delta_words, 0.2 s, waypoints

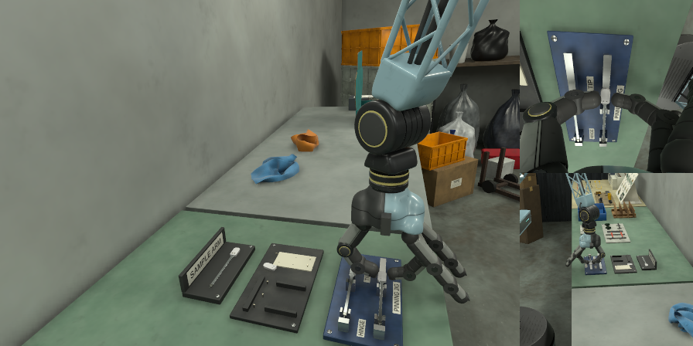R 190 411 509, 0 100 -1, 94 0 -35, 14, tips 0 -20 158, 30 122 158, 0 17 160, -30 118 163. Camera 440, -3 36 93, 100 8 0

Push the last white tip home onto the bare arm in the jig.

R up 4 tipaway 1 open 1t500500501i500501499m500500500r500507494
